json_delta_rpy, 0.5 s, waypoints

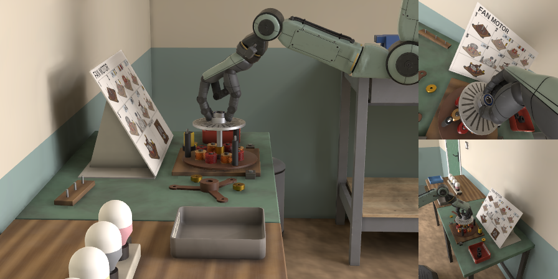R 567 -88 135, 0 0 -100, 93 -36 0, 30, tips 21 32 149, 31 81 150, 8 80 150, -14 51 67. Base. Camera 529 1663 511, 4 -97 -25, -100 -4 -1

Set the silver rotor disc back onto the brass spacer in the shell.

{"arm": {"position": {"x": -1.5, "y": 0.4, "z": -9.0}, "grip": 0.13, "thumb": {"thumb_x": 0.0, "thumb_y": 19.0, "thumb_z": -5.0}, "index": {"index_x": -1.0, "index_y": -10.6, "index_z": -2.7}, "middle": {"middle_x": -0.3, "middle_y": -9.0, "middle_z": -2.8}, "ring": {"ring_x": 0.0, "ring_y": 0.0, "ring_z": -0.1}}}
